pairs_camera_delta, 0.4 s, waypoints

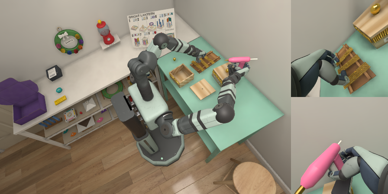R 607 -210 1047, 17 -68 71, 97 0 -23, 45, tips 13 9 104, 17 67 106, 3 67 105, -11 67 102. L 438 -295 1295, 22 45 86, -79 60 -12, 20, tips 14 -17 90, 14 -62 91, 5 -37 62, -8 -33 55. Base. Camera 1173, -20 -46 -86

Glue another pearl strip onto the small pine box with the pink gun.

R: position x=+0 y=+0 z=+0 rotation rx=+0.0 ry=+0.0 rz=+0.1 grip=-15 thumb thumb_x=+1 thumb_y=+10 thumb_z=-1 index index_x=+0 index_y=-5 index_z=-1 middle middle_x=+0 middle_y=-4 middle_z=-1 ring ring_x=+0 ring_y=-2 ring_z=-1 | L: position x=+0 y=+0 z=+0 grip=+1 thumb thumb_x=+0 thumb_y=+0 thumb_z=+0 middle middle_x=+0 middle_y=+0 middle_z=-1 ring ring_x=+0 ring_y=+0 ring_z=+0 | base forward=+2 left=+3 turn_left=-1.9
